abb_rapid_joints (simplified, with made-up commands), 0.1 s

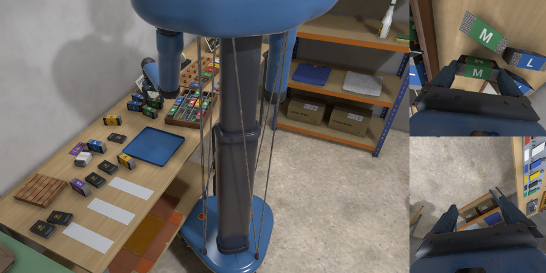R joints 20 -6 136 0 -111 33, 396 -331 251, 30 -11 -95, 78 60 18, 94. L joints 17 12 81 0 -93 -42, 491 340 62, 1 0 -100, 42 91 0, 89. Torso joints 790. Base. Camera -1069 241 1040, 77 -9 -63, -14 -99 -3
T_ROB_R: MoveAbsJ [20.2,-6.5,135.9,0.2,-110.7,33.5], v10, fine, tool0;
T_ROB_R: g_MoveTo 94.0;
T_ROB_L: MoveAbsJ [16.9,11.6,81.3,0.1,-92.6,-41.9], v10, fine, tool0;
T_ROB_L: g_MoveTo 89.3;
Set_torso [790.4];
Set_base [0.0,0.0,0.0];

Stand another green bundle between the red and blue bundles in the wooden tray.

T_ROB_R: MoveAbsJ [20.4,-6.5,136.0,0.3,-110.7,33.4], v10, fine, tool0;
T_ROB_L: MoveAbsJ [14.5,10.0,89.0,0.1,-98.8,-45.6], v400, fine, tool0;
T_ROB_L: g_MoveTo 81.0;
